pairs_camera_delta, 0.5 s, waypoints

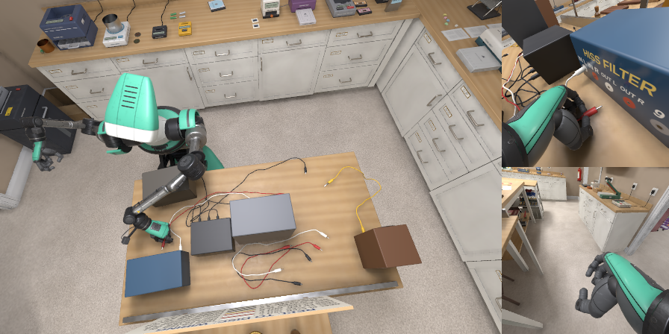R -958 -7 1116, 47 58 67, -48 80 -35, 14, tips 17 27 106, 18 67 108, 6 43 74, -10 40 66, -21 39 60. L -415 363 1085, 0 70 71, -100 -7 7, 0, tips 18 -37 106, 19 -57 108, 7 -45 63, -10 -43 56, -22 -42 51. Base. Camera 1110, -5 -42 -90

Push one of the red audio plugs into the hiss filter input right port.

R: position x=+0 y=+0 z=+0 grip=+1 thumb thumb_x=+0 thumb_y=+0 thumb_z=+0 index index_x=+0 index_y=+0 index_z=+0 middle middle_x=+0 middle_y=+0 middle_z=-1 ring ring_x=+0 ring_y=+0 ring_z=+0 little little_x=+0 little_y=+0 little_z=+0 | L: position x=+0 y=+0 z=+1 grip=+16 thumb thumb_x=-1 thumb_y=+12 thumb_z=+1 index index_x=-2 index_y=-12 index_z=-1 middle middle_x=-1 middle_y=+1 middle_z=+10 ring ring_x=+0 ring_y=+2 ring_z=+8 little little_x=+0 little_y=+2 little_z=+6
